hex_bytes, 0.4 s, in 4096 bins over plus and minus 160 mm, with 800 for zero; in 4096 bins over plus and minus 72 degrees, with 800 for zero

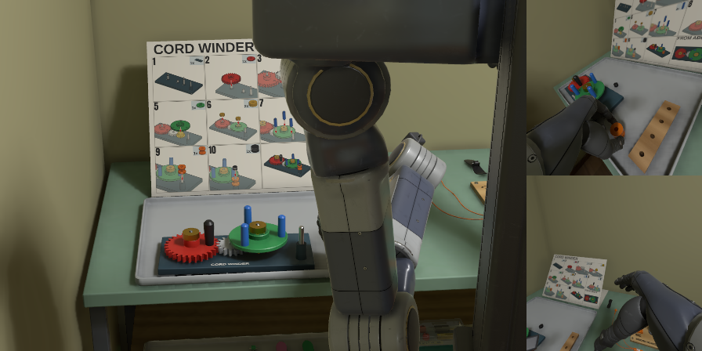R 362 410 1308, -65 72 26, -1 -35 94, 96, tips 15 -12 123, 21 106 124, 4 106 125, -13 107 122, -28 104 102. L 130 666 1247, 11 94 32, 92 2 -39, 10, tips 15 -29 124, 16 -63 125, 6 -44 65, -10 -41 58, -21 -40 52. Base. Camera 1499, 0 40 92, 100 1 0

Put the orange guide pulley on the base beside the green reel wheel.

80080080080080080000080080080080080080080080080080080080080080080087572E55482E7FC77BFFF8008008008008008008018007EE8007F77F0800800800800800800
